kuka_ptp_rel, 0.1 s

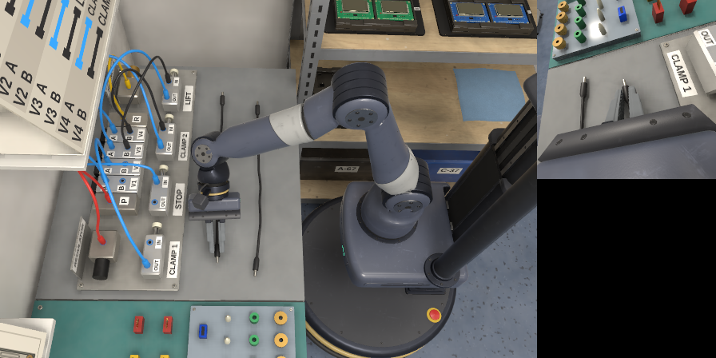R joints 1 33 88 47 72 65, 498 146 22, -4 70 -72, 100 6 0, 11. Torso joints 301. Base. Camera 426 545 1073, -4 -48 -88, -100 1 4

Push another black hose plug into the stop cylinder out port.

PTP_REL {A1 -1.26, A2 -0.13, A3 -3.10, A4 -4.65, A5 1.92, A6 1.83}
GRIP(0.2)
